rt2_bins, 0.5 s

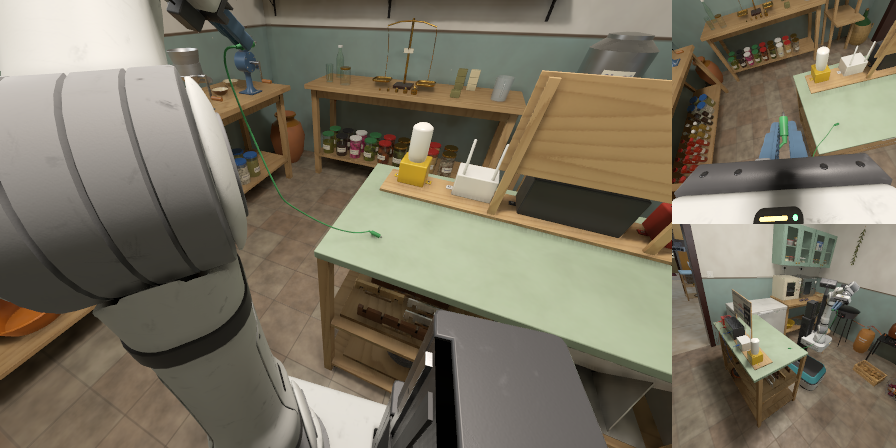R 252 -431 1319, -16 -74 -65, -95 30 -11, 12. Base. Head -75 40. Camera -54 68 1369, 20 -74 -64, -97 -26 0

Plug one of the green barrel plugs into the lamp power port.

0 185 130 88 134 144 123 254 128 128 128 128 128
